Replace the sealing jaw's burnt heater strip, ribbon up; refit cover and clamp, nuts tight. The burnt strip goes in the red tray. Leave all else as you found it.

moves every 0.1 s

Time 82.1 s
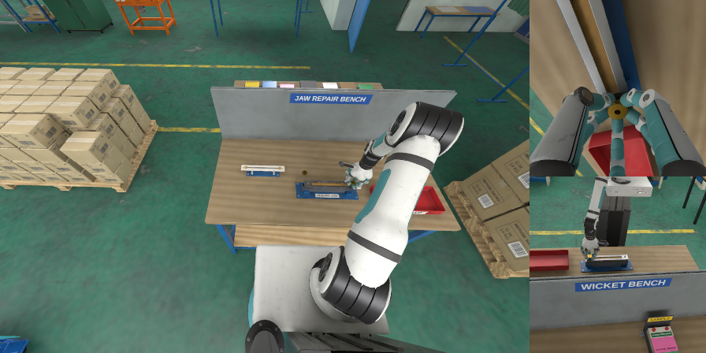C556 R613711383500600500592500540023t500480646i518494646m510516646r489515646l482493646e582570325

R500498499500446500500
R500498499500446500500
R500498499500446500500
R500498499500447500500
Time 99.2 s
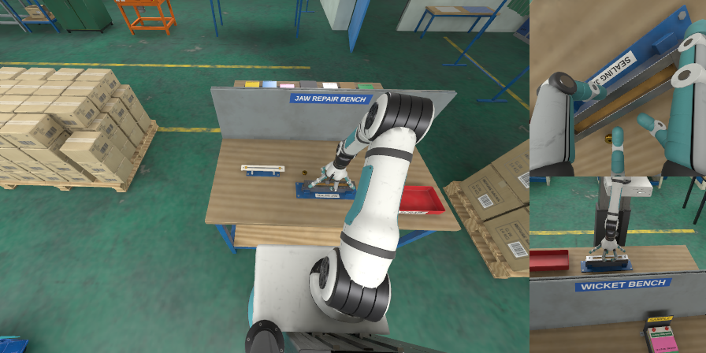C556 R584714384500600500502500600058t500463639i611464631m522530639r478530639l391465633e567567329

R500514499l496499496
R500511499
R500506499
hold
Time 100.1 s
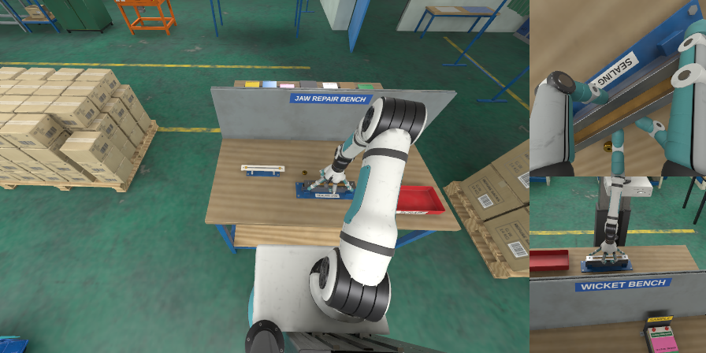C556 R584719384500600500502500600049t500467634i611464631m519526634r481526633l390465632e568570331

Rt500501500m497496498r503496498
Rt500496504r503496500
Rt500498503m499499499r500499500
Rt500505499i500500499m498497498r501498498l498499498
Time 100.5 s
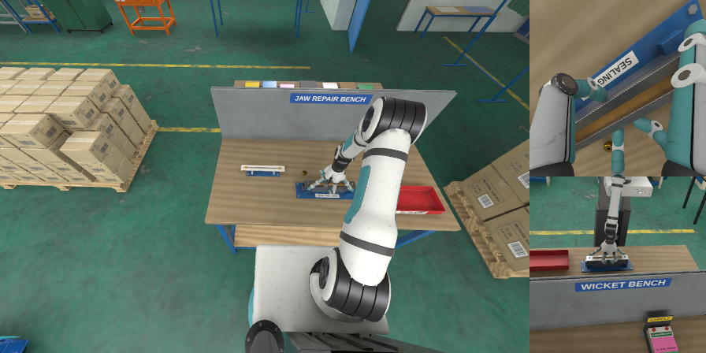C556 R584719384500600500502500600047t500465637i611464631m517524633r483524633l390465632e568570331

Rt500511495i497501502m496494496r504494496l501500501
Rt500513493i494502505m494491494r506491494l504501503
Ri494502505l506502505
Rt500512492i495502504m494490495r506490495l506502505
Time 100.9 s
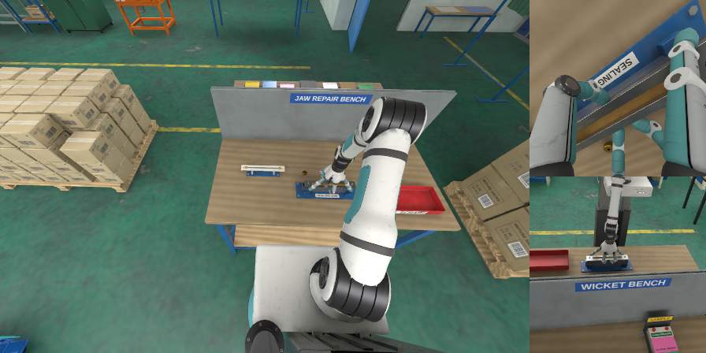C556 R584719384500600500502500600042t500469635i604465637m515523632r485524632l394465635e568570331

Rl506502505
Ri497502502r505490495
Rt500511493i498503502
R500499499500500500500
hold
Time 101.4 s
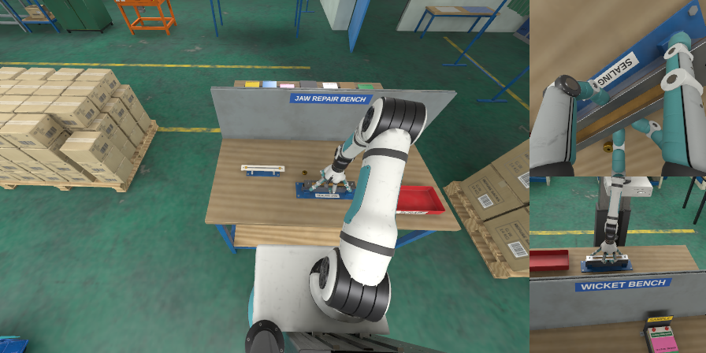C556 R584719384500600500502500600042t500469635i600465640m515523632r485523632l397465638e568570331

R500496499m496489494
R500491499
R500486499
R500483499
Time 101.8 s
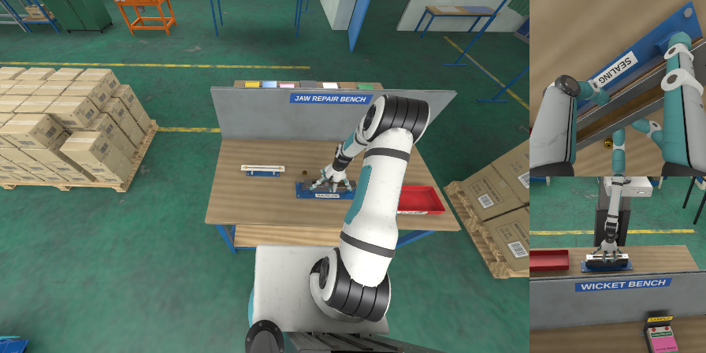C556 R584716384500600500502500600042t500469635i600465640m515523632r485523632l398465638e568569330

R500480501
R501477505
R501479514
R501485529m496488493r504489494l502503502
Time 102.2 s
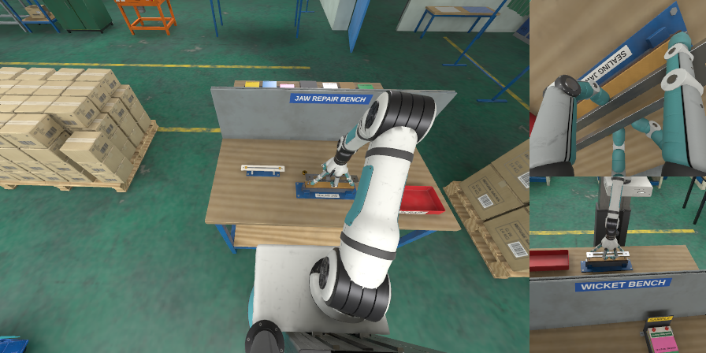C556 R584708389500600500502500600042t500469635i600465640m515523632r485523632l398465638e567565328

R501494542
R502503550
R502515547
R502527538
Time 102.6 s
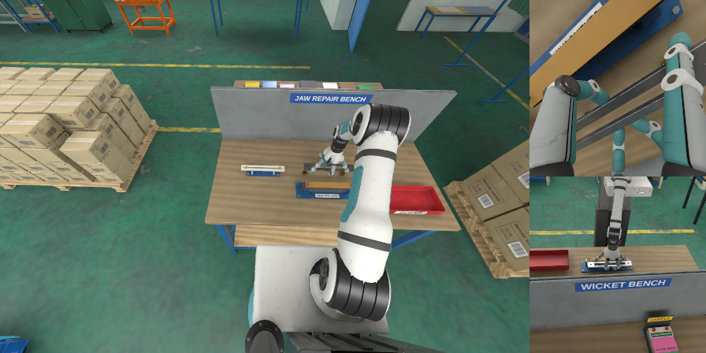C556 R584712408500600499502501600042t500469635i600465640m515523632r485523632l398465638e566577335

R501535525
R501536512
R500529503
R500519499
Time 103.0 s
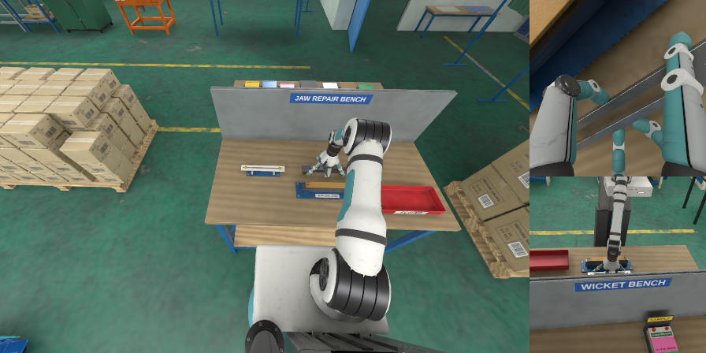C556 R584727413500600499502501600042t500469635i600465640m515523632r485523632l398465638e567593341

R500510499
hold
hold
Rt500510494m497487493r503489494
hold
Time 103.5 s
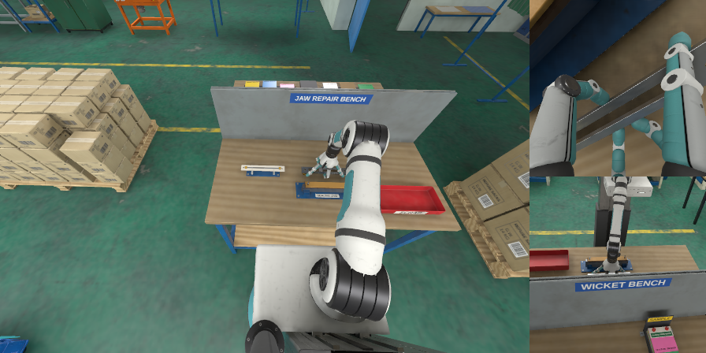C556 R584729414500600500502500600042t500469635i600465640m515523632r485523632l398465638e567595342

R500498499
R500500498
R500502498
R500502498500499500500
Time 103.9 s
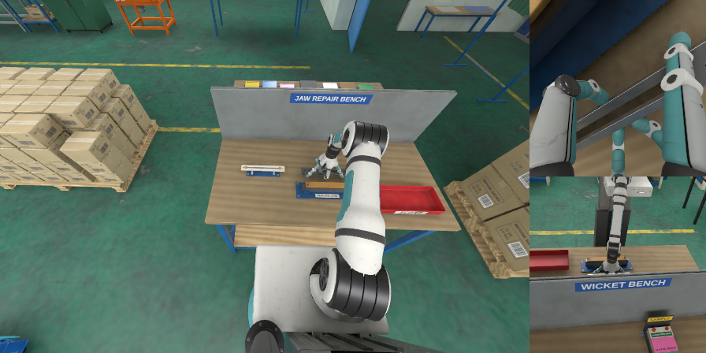C556 R584730413500600500502500600042t500468635i600465640m515523632r485523632l398465638e567596342

R501502499
R500502499
R500502499
R500502499
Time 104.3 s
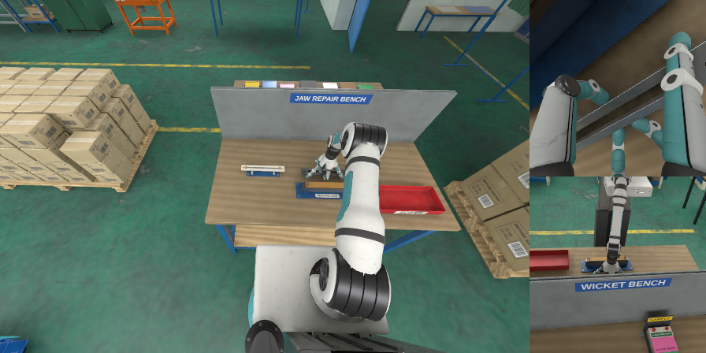C556 R584732413500600500501500600042t500468635i600465640m515523632r485523632l398465638e567598342

R500501499
hold
hold
R500500499t500507496i502501499m497492495r502493496l500502501
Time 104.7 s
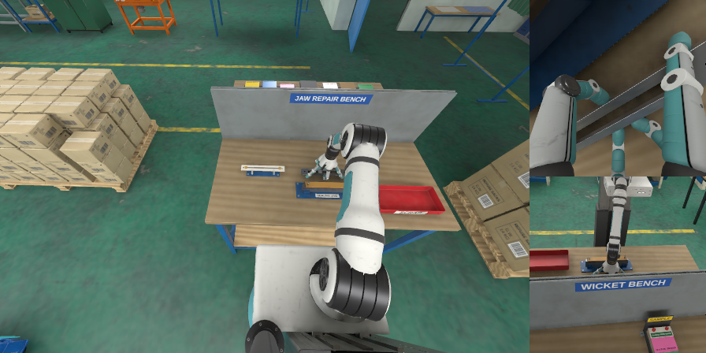C556 R584732414500600500501500600042t500468635i600465640m515523632r485523632l398465638e567598342

Rt500502499i500501500m499498499r501498499l500501500
Rt500499500i500501500m500500501r500501500l501500500
R500500498500500500500i500501500m501500500
Rt500499500i499501501m501500500r499500500l499500499
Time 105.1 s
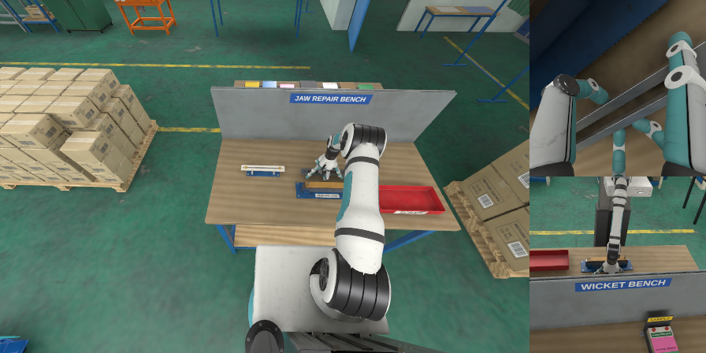C556 R585732414501600500501500600045t500467635i600464639m516525632r485525632l402464640e567598343

Ri500501500m501500500r499500500l498501499
Rt500496500i499501501m503502501r497502501
Rt500494504i505500496m506506506r494506507l491500494
Rt500496504i507501496m508507508r492507509l487500490
Rt500499503i513500490m505505506r495504506l486499489
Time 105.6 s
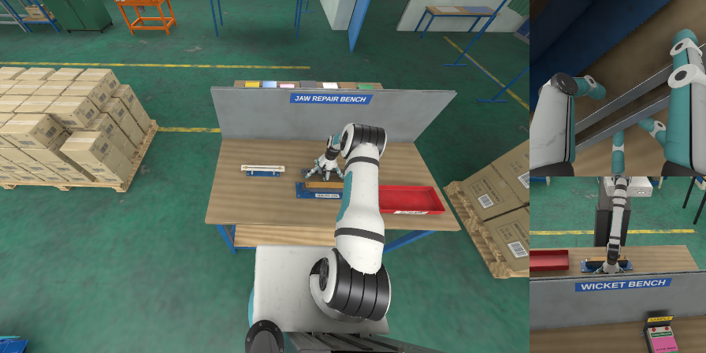C556 R584733413500600500501500600060t500461639i604465636m522531639r478531640l394465635e567598343

Ri510499492m501501501r498501501l494500495
Rr501499499l496499496
R501497499t500501499m499499499l498499498
R500491499
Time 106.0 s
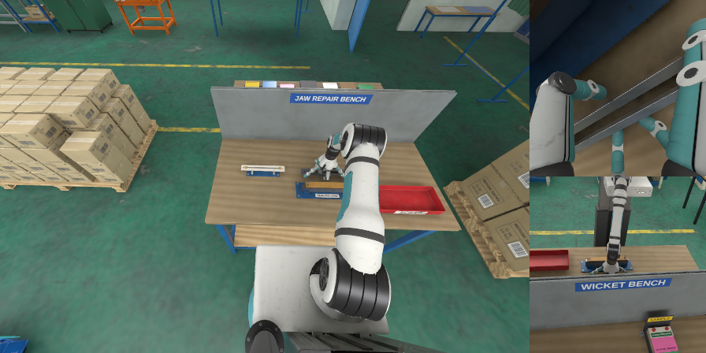C556 R585732413500600500501500600059t500463639i612464630m522531639r478531639l388464630e567598342

R500482499t500499500
R500472498t500499501
R500464496
R500456492
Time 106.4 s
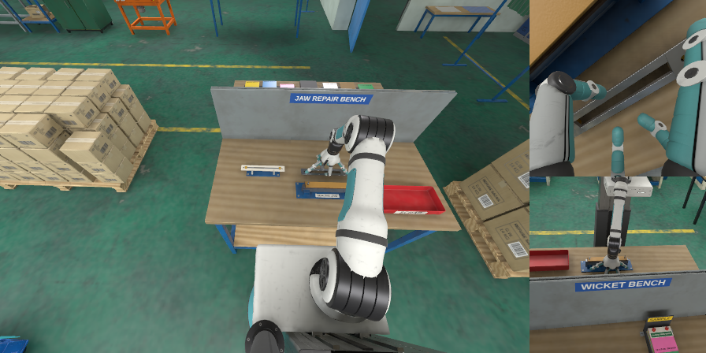C556 R584720412500600500501500600060t500462639i612464630m522531639r478531639l387464629e566589340

R500452485
R500454475
R499460467
R499470460
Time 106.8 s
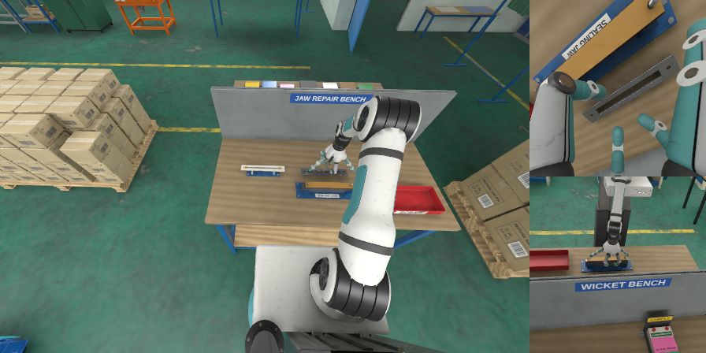C556 R584702402501600500501500600060t500462639i612464630m522531639r478531639l387464629e565570332

R499479457
R499488460
R500494468
R500498478
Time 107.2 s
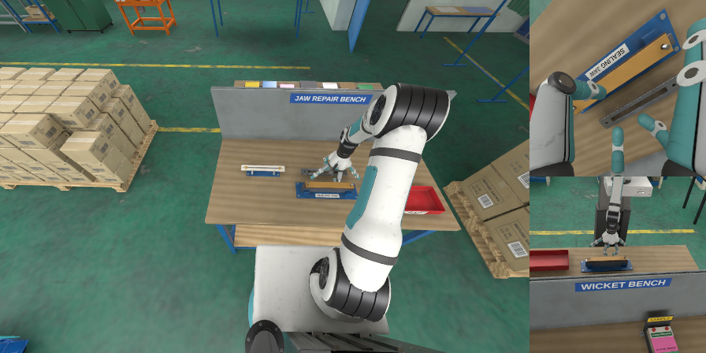C556 R584697387500600500501500600060t500462640i612464630m522531639r478531639l387464629e565558323

R500498486
R500499493
hold
hold
hold
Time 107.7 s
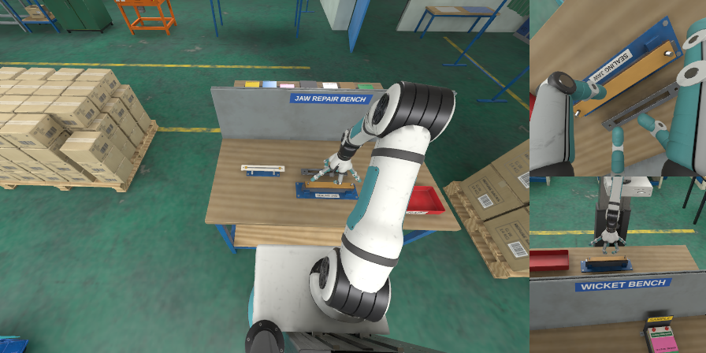C556 R584697384500600500501500600060t500462640i612464630m522531639r478531639l387464629e565557321

R500506499t500501499m499499499r500499499
R500514499t500505495m497496495r502496495
R500524499t500505493m497495494r503496494
R500529499t500504495m497496495r503496495
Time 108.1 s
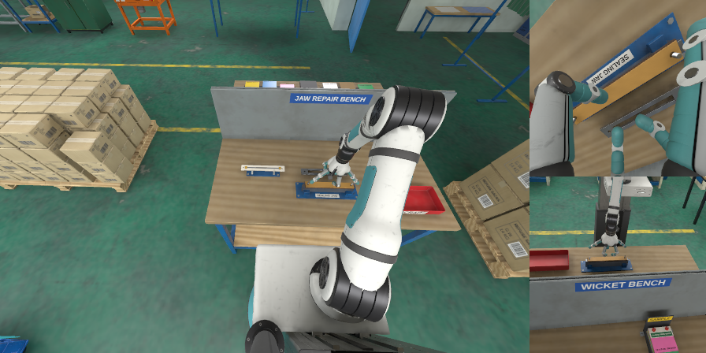C556 R584705384500600500501500600050t500467634i612464630m519527634r480527634l387464629e566560324

R500529499501501500500
R500524498
R500519498t500500502m499499499r501499499
R501515499500500500500t500501501i497501503m498497498r502497498l502500502
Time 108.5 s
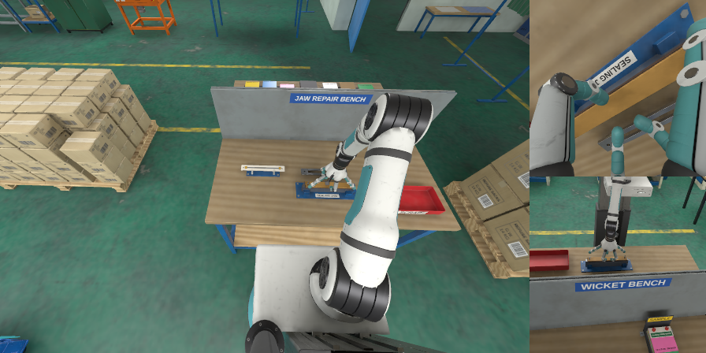C556 R584715384500600500502500600047t500468634i612464630m518525632r482525632l387464629e567567329

R500512499t500501499i500499500m500500501r500501500l500500499
R500510499m501501501r499501501
R500506499r499501501
Ri501500499l498499498
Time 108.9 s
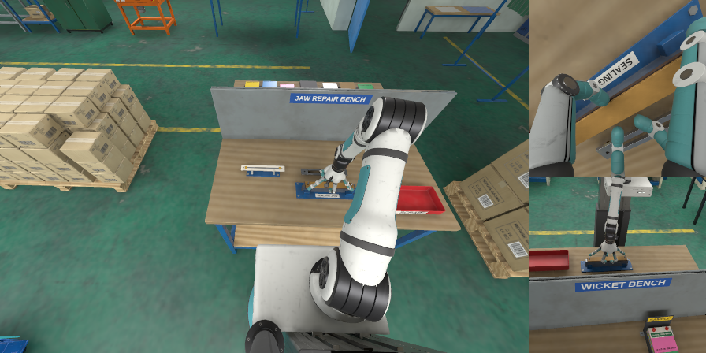C556 R584719384500600500502500600047t500469632i612463629m519526633r482525633l391465633e568570331

Rl498499498
hold
Ri501500499m499498500r501499500l496499497
Rt500504500m497496500r503496500
Rm497496500
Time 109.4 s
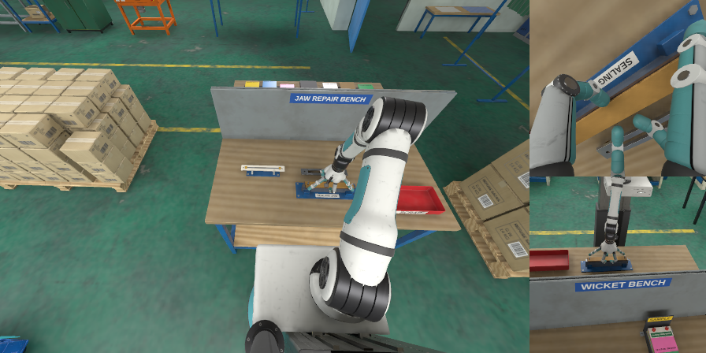C556 R584719384500600500502500600042t500471632i611464631m517523633r483523633l388464630e568570331

Rt500503500m497496500r503496500
Rt500502500m497496500r503496500
Rt500505500m497496500r503496500
Rt500505500m497496500r503496500
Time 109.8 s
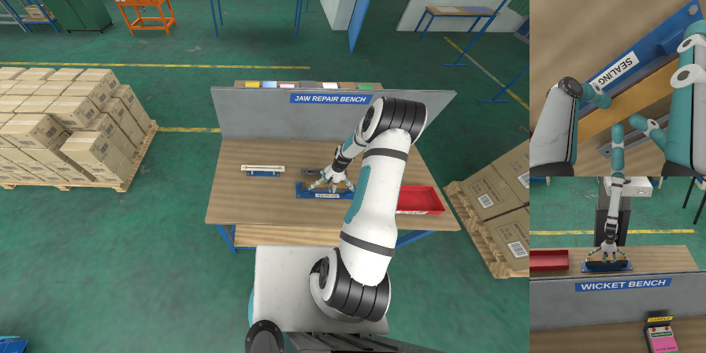C556 R584719384500600500502500600034t500474633i611464631m514520633r486520634l387464629e568570331

Rt500500499m499499499r501499499
Rt500502498i501500499m498497497r502497497l502500502
Rt500505496i498501502m497495495r503495495l506502505
Rt500507496i494502505m497494496r503494496
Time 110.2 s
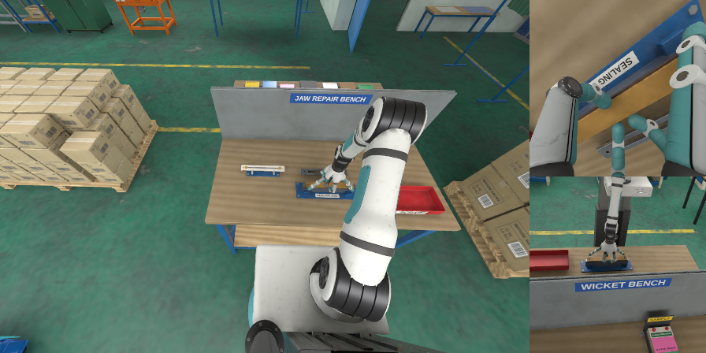C556 R584719384500600500502500600033t500474632i609465633m513519632r487520632l391464632e568570331

R500500499i493502506l506502505
R500501499i493502505l506502505
Ri494502504m498494497r502494497l506502505
Ri495501503l506502504
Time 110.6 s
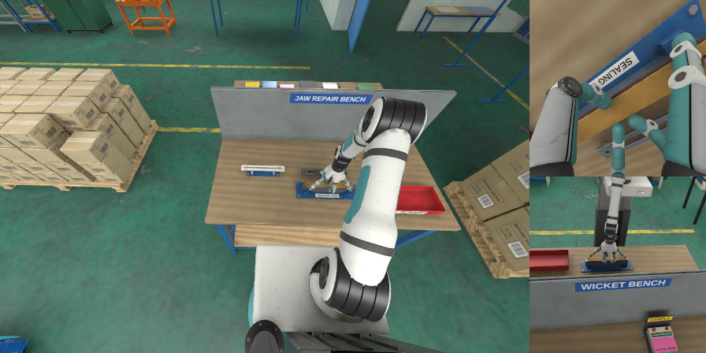C556 R584719384500600500502500600033t500474632i601467639m513519632r487520632l398467638e568570331

Ri494502504l506502504
Ri493502504m499494497r501493497l506502504
Rl507502504
hold
